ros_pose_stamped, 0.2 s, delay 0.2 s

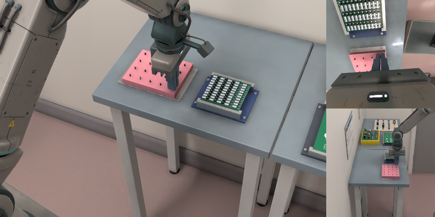R 587 -28 839, 0 0 -100, -99 -15 0, 3. Camera -48 -481 1651, 52 40 -76, 56 -83 -5
pose: {position: {x: 0.5865, y: -0.0280, z: 0.8394}, orientation: {x: 0.758, y: -0.652, z: 0.001, w: 0.000}}
gripper: {position: 0.0026}

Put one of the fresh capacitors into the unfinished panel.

pose: {position: {x: 0.5870, y: -0.0336, z: 0.8670}, orientation: {x: 0.778, y: -0.629, z: 0.001, w: 0.000}}
gripper: {position: 0.0004}
